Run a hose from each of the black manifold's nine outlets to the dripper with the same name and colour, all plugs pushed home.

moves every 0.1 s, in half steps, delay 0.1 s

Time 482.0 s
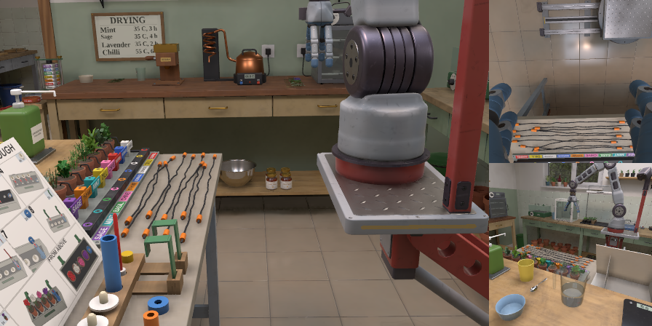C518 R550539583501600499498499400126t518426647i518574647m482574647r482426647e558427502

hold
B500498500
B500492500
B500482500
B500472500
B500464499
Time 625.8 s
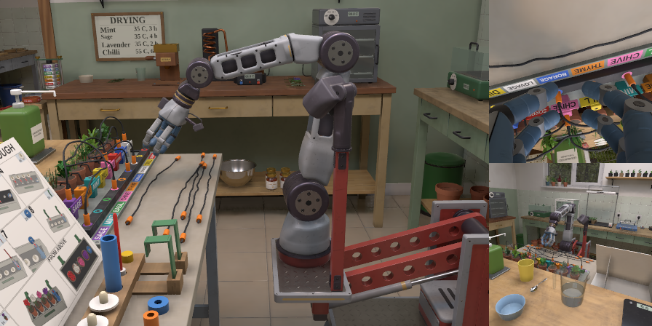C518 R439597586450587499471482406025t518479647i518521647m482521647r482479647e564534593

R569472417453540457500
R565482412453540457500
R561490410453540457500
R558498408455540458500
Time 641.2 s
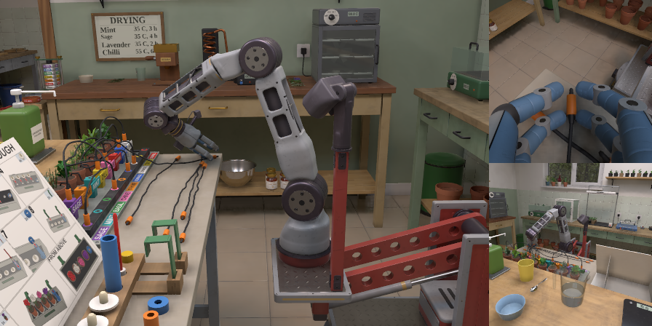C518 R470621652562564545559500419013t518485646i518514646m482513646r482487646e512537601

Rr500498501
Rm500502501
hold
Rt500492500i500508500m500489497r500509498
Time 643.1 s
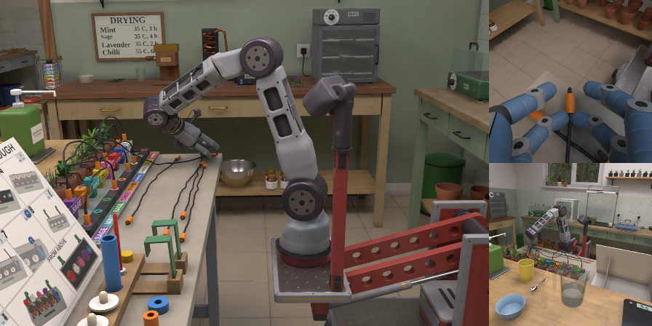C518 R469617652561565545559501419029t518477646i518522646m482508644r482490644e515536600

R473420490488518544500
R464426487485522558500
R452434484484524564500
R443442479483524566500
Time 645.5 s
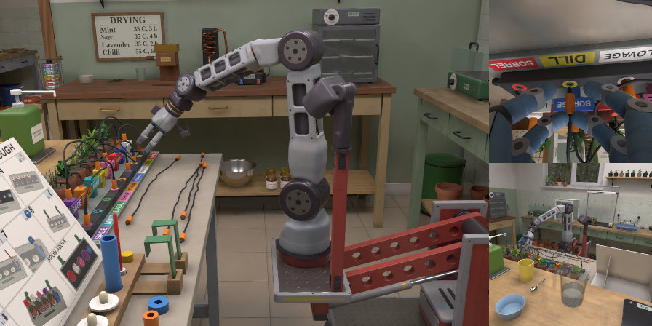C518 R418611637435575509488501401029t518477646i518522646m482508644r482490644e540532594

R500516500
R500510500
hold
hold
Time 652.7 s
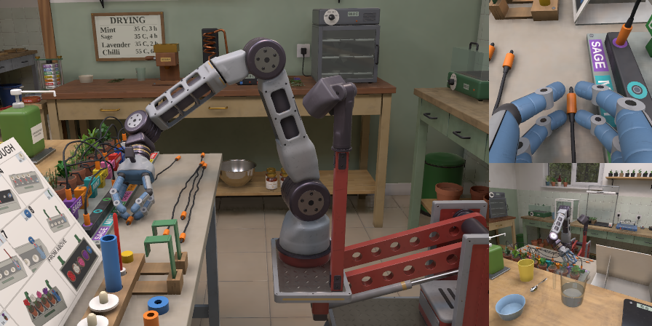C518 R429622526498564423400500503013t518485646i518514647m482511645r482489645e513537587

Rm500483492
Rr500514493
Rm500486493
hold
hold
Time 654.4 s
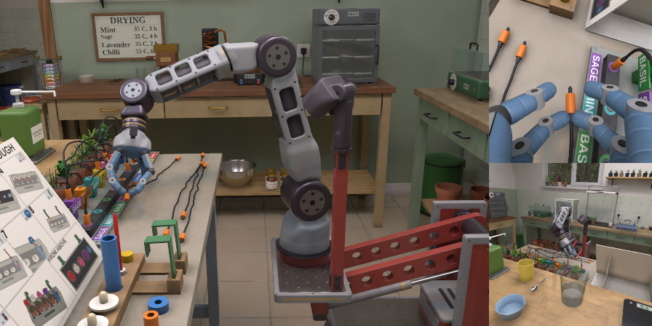C518 R428606527497580440405479476029t518477646i518523647m482509644r482491644e520535586

R484448512540460539500
R480452517540458539500
R474458520540460539500
R468466522540460539500
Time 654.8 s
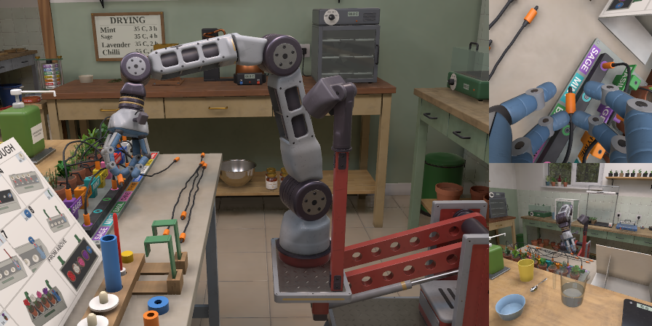C518 R425596531487592462425466444029t518477646i518523647m482509644r482491644e523534585

R465472524539460541500
R456482527539460541500
R452492527540460539500
R447506526542460540500
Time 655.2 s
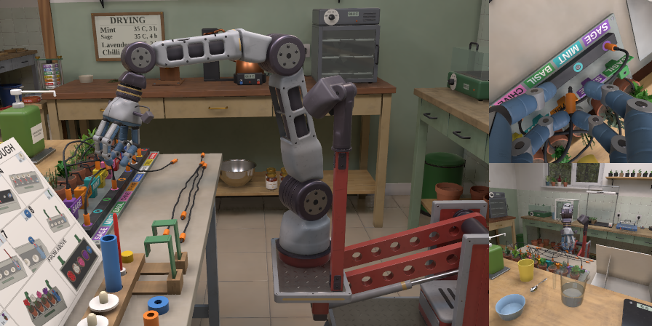C518 R417590536469593481454468417029t518477646i518523647m482509644r482491644e524534584

R447518524540460539500
R449528518538462539500
R453534516534466534500
R463532510528472528500
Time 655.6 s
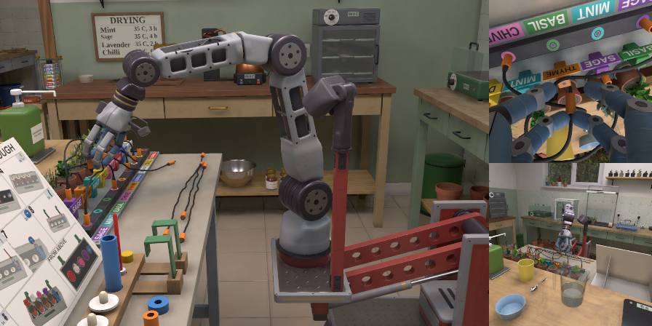C518 R406593541448585495487486402029t518477646i518523647m482509644r482491644e525534583

R474526507518480521500
R487514502510490512500
hold
R500502500502500501500
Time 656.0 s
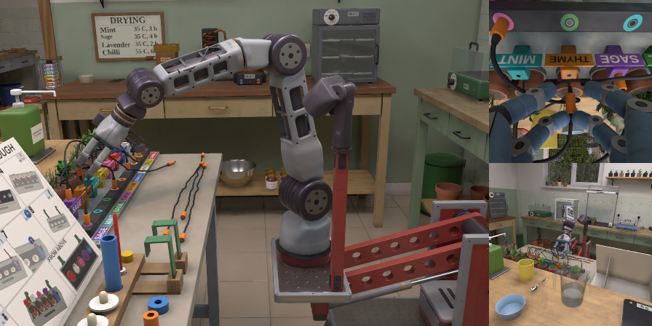C518 R400598543436577497503499400029t518478646i518523647m482509644r482491644e525534583

hold
hold
hold
R497516501500500504500
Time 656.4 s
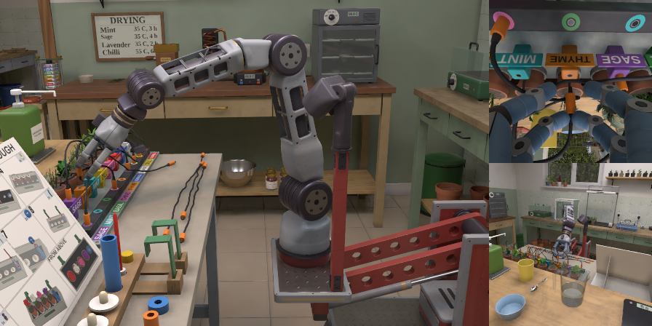C518 R400598543436577498503500400029t518478646i518523647m482509644r482491644e525534583

R495530502501500507500
R496532500
R498520499
R500516500
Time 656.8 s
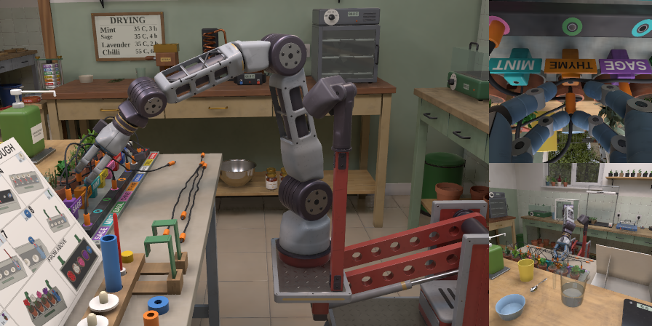C518 R399602543433575498503500400029t518478646i518523647m482509644r482491644e525534583

R499514502
R499510502
hold
hold
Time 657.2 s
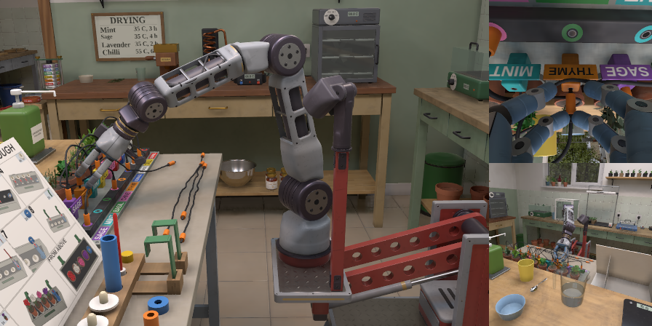C518 R399604543433574498503500400029t518478646i518523647m482509644r482491644e524534583

hold
hold
hold
R498510499
R498516499
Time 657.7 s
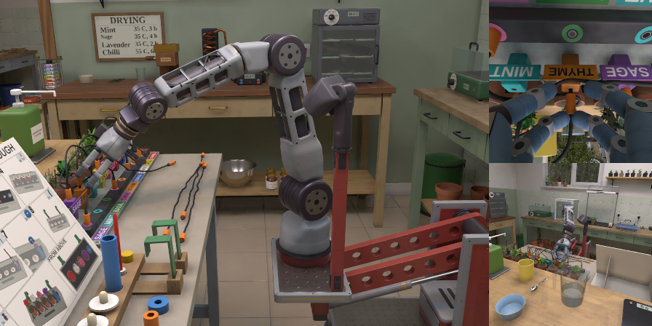C518 R399605543433574498503500400029t518478646i518523647m482509644r482491644e524534583

R497524501
R497526501
R499532502
R500536500
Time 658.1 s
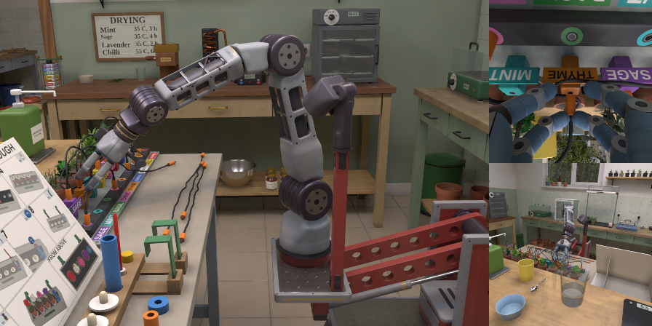C518 R399606543432573498503500400029t518478646i518523647m482509644r482491644e524534583

hold
hold
R499510502
R499496502
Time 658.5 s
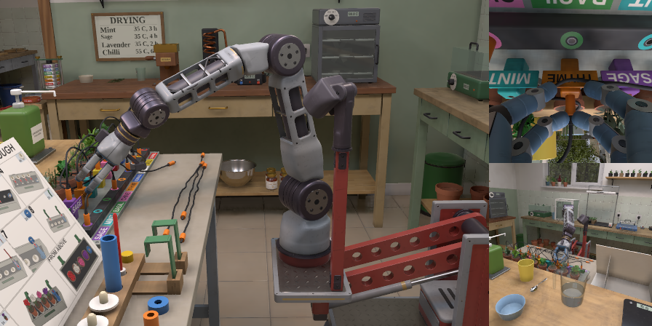C518 R399607543432573498503500400029t518478646i518523647m482509643r482491643e524534582

R499494502
hold
hold
Rt500488500i500510500m500505499r500495499
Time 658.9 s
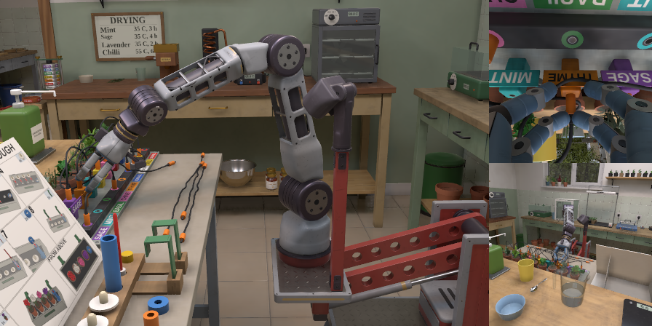C518 R399607543433575498503500400029t518478646i518523647m482509644r482491644e523534582

Rt500469501i500521502m500511500r500489500
Ri500521502m500516503r500484503
R500498500t500481500i500520500m500519504r500481504
Ri500514498m500521504r500479504
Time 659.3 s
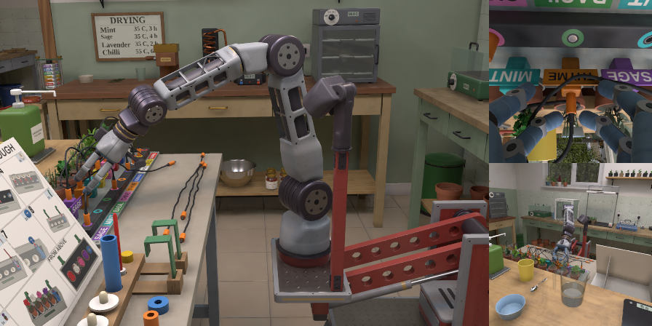C518 R399606543433575498503500400078t518449647i518543649m482523646r482478646e523534582

Rm500521502r500479502
Rm500520500r500480500
Rm500518499r500482499
Rr500487499
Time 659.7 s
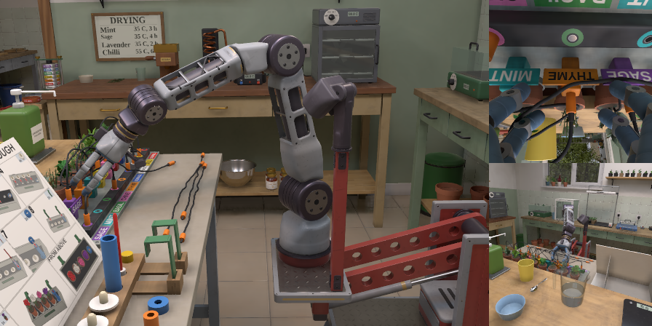C518 R399606543433575498503500400088t518448647i518552647m482546648r482456647e523534582

hold
Rm500502499
hold
hold
R514484503t500506500i500496500m500497500r500502500
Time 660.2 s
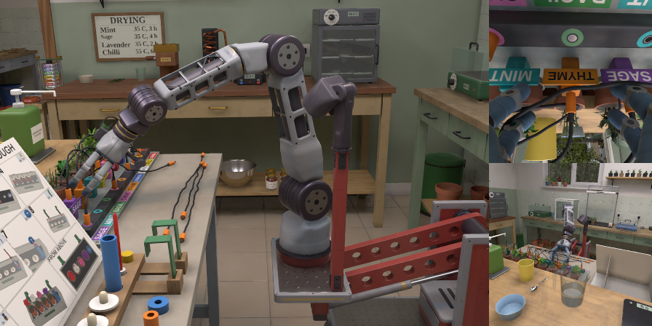C518 R399606543433575498503500400088t518448647i518552646m482552646r482449647e523534582

R534464509501500498500t500509500i500493500m500494500r500506500
R559442525503498495500t500512499i500490500m500491500r500509499
R573434546507494488500i500488500m500489500r500511499
R579434574515486476500t500505500i500488500m500488500r500511500
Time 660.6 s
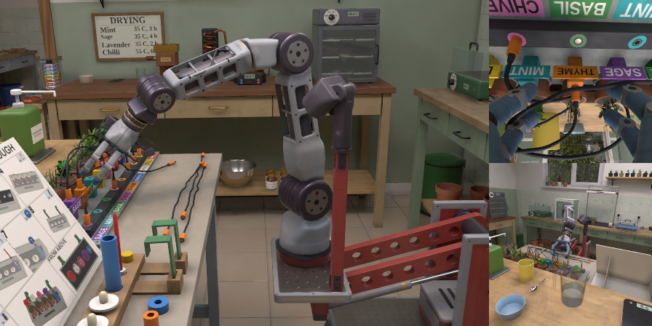C518 R409597547436577498505502400069t518460646i518544646m482544646r482459646e534533587

R574446596522480462500t500503500i500488500m500488500r500510500
R565462612528474451500t500506500i500489500m500488500r500510500
R557474619532472444500t500508500i500489500m500488500r500511500
R547488625534470444500t500510500i500489500m500488500r500512500
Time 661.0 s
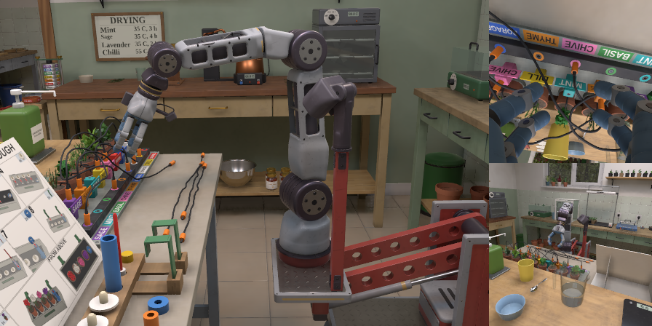C518 R422589565457590503521513403052t518464646i518533647m482532646r482469646e540532590

R538500629535470442500t500511500i500490500m500490500r500505500
R531512630535470442500t500511500i500495500m500495500r500505500
R526520627536470440500t500504500i500496500m500497500r500503500
R520530624536470440500t500501500i500499500m500499500r500501500
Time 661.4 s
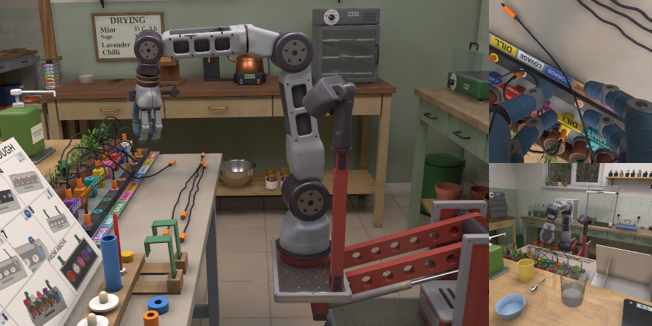C518 R431590594496597522551521416029t518478646i518522647m482522646r482478647e528533590

R516538624535470442500t500506498i500488497m500488497r500511497
R511548619535470442500t500501500i500499500m500499500r500501500
R510558614535470442500t500503500i500495499m500495499r500505499
R505572602535472446500t500499501i500505501m500505501r500496501
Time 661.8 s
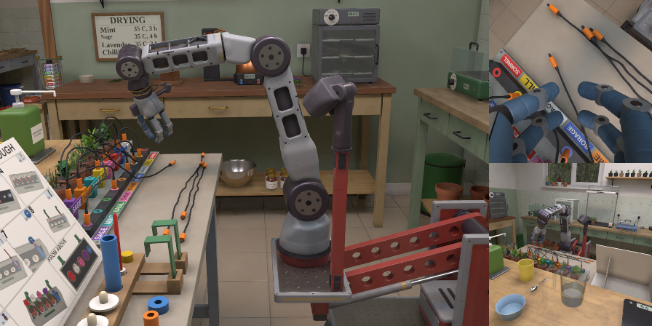C518 R435596615522588543571515431021t518480646i518517645m482516645r482483645e517535591

R503578588532474452500i500503501r500497501
R499576558526478459500m500504501
R497562532519484469500
R496536512510490485500
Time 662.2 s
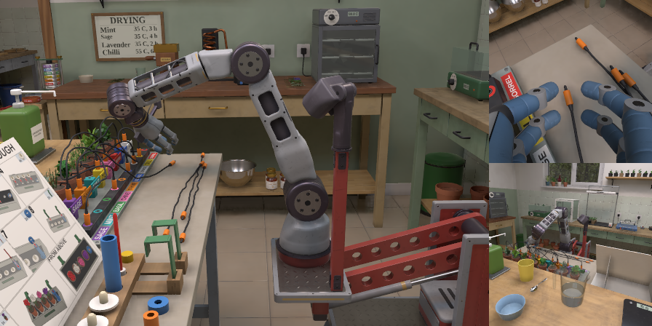C518 R436611631539566564585501447024t518480646i518520647m482520646r482480647e502541592

R498516504
hold
R500502500500500500500
R500500500
R503504504500494500500t500503500i500496500m500497500r500503500
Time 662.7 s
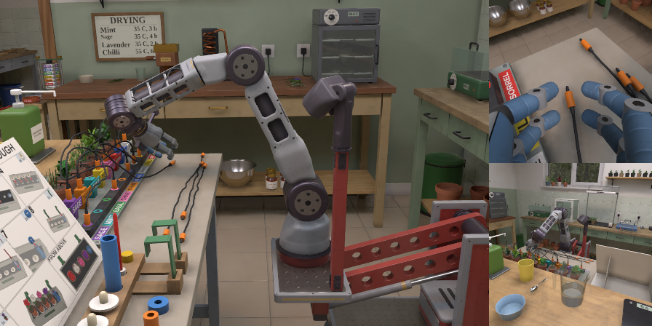C518 R436613632539564566586500449024t518480646i518520647m482520647r482480647e501541591

R507508508501484498500t500504500i500495500m500495500r500505500
R510512512501478498500t500504500i500495500
R510514512503476499500t500503499i500495498m500495498r500505498
R508516511502480501500t500514494i500479491m500480491r500520491
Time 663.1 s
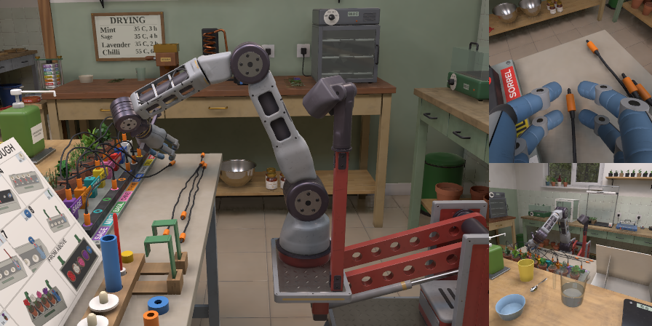C518 R437616634531564571592500460015t518484646i518515646m482516646r482484646e505539591

R507516508500484500500t500502500i500499500m500499500r500501500
R505518507500490500500t500507497i500490496m500490496r500511496
R503522506t500494503i500510504m500508504r500492504
R502522505
